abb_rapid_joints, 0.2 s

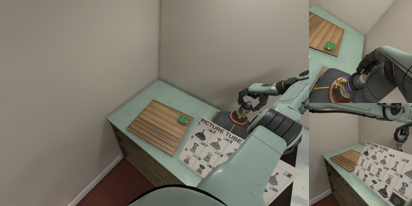R joints 26 74 24 38 -96 -84, 787 -208 264, 0 1 -100, 46 89 0, 51, tips 20 21 149, 31 91 151, 8 91 150, -13 49 80. Torso joints 599. Base. Camera 102 34 819, 62 30 -72, 43 -90 0
MoveAbsJ [26.1,74.3,24.1,37.5,-96.2,-83.8], vmax, fine, tool0;
g_MoveTo 51.2;
Set_thumb [19.7,20.6,148.9];
Set_index [30.7,91.0,150.6];
Set_middle [7.6,90.8,150.0];
Set_ring [-13.3,48.9,79.5];
Set_torso [598.5];
Set_base [0.0,0.0,0.0];

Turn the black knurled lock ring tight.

MoveAbsJ [26.1,73.7,25.4,37.5,-96.4,-83.0], vmax, fine, tool0;
g_MoveTo 49.3;
Set_thumb [19.7,21.6,148.9];
Set_index [30.7,88.0,150.6];
Set_middle [8.6,89.8,150.0];
Set_ring [-13.3,48.9,79.6];
Set_base [-0.1,0.0,0.0];
